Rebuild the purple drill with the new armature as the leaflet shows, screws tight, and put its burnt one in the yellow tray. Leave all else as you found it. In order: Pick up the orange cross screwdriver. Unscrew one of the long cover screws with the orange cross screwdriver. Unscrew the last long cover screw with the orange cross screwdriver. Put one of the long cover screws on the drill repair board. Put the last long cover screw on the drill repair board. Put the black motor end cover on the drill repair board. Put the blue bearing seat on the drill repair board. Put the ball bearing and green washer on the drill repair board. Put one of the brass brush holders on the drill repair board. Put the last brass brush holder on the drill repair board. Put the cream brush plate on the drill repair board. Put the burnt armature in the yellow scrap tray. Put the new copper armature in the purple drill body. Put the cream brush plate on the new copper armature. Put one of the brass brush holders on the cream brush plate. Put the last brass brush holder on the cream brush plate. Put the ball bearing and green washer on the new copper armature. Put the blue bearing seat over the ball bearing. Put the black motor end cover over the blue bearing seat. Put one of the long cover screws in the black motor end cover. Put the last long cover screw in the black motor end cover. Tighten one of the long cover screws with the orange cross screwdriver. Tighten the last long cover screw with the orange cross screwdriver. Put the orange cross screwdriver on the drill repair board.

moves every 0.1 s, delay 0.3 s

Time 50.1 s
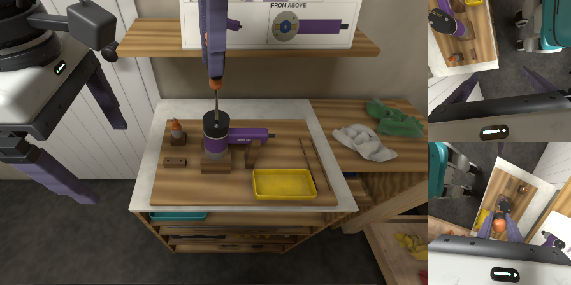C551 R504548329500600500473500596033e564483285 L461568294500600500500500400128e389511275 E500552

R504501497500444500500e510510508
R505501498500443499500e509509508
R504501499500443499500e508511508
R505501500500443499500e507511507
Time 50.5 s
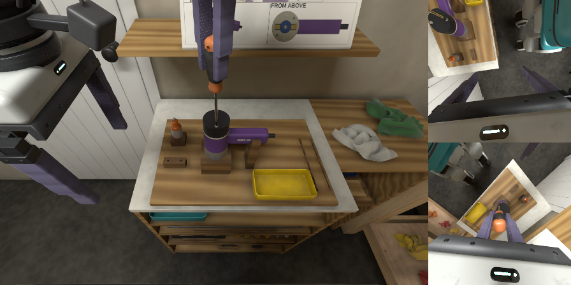C551 R504549328499600500424500565033e568487289 L461568294500600500500500400128e389511275 E500552

R505501501500443499500e506511507
R505501502500442500500e506511507
R505501503500442500500e505511506
R504500503501443499500e503511506
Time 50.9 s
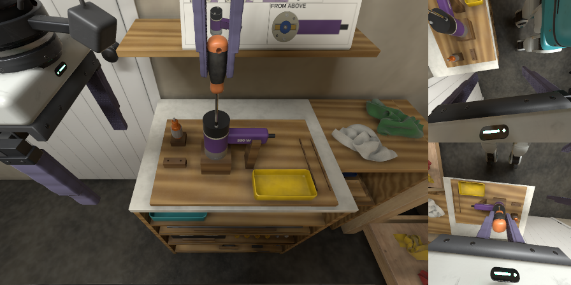C551 R506550328500600500402500482033e572492292 L461568294500600500500500400128e389511275 E500552

R503500503501443499500e501510506
R502500504501443499500
R502500505500443500500
R501500506500443500500e497508505
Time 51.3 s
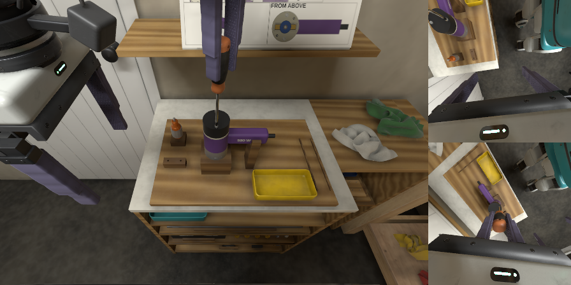C551 R508550329500600500452500412033e573497295 L461568294500600500500500400128e389511275 E500552

R499500505501443500500e496505503
R498500504501442499500e495507504
R497500504501442499500e494507504
R497500503501443500500e495507504
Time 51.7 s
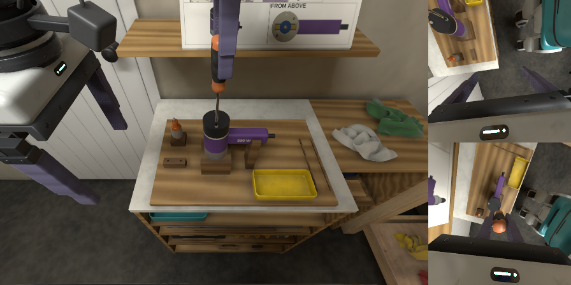C551 R508550331499600499538500407033e573501297 L461568294500600500500500400128e389511275 E500552

R497500502501443500500e496499500
R496500502500443500500e495497499
R496500501500442499500e494502501
R496499499501446499500e495504502
